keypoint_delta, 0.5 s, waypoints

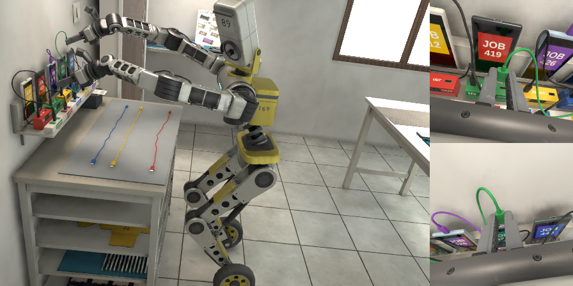R -562 411 1617, -88 47 -2, -4 -4 100, 11. L -523 519 1393, -89 46 3, 5 3 100, 15. Base. Camera 792, 6 45 89, 99 -13 0

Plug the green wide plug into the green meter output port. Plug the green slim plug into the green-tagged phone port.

R482507495493487514496490493 L488505503494488481497491510 B500500500
